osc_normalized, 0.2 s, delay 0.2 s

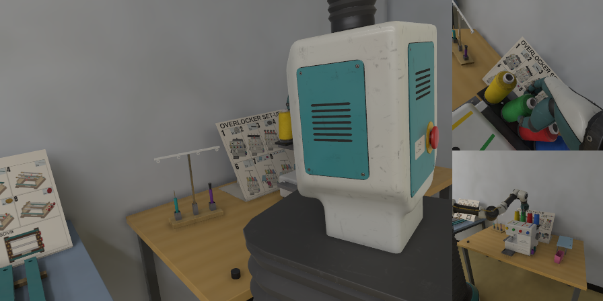R 480 -663 1066, 1 0 -100, 100 1 1, 43, tips 15 18 124, 24 76 125, 6 77 125, -10 43 56, -22 42 51. Base. Camera -196 513 1277, 66 -71 -25, -75 -66 -10

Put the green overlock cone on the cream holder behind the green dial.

[0.000, 0.000, 0.000, 0.000, 0.000, 0.000, -0.04, -0.001, -0.041, 0.002, 0.000, 0.030, 0.001, 0.000, 0.033, 0.001, 0.000, 0.000, 0.000, 0.000, 0.000, 0.000, 0.000, 0.000, 0.000]
